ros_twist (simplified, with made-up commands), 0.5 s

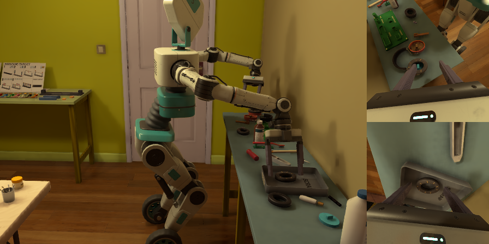R 368 -707 29, -3 -41 -91, 100 -6 0, 107. L 533 191 85, -32 -47 -82, -83 56 0, 76. Base. Camera -210 -1842 608, 15 94 -30, 99 -16 1

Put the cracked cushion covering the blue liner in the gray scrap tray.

right_twist: {linear: {x: 0.005, y: 0.017, z: 0.202}, angular: {x: 0.01, y: -0.01, z: -0.02}}
right_gripper: {position: 0.107}
left_twist: {linear: {x: 0.000, y: 0.000, z: 0.000}, angular: {x: 0.00, y: 0.00, z: 0.00}}
left_gripper: {position: 0.076}
cmd_vel: {linear: {x: 0.000, y: 0.000}, angular: {z: 0.000}}
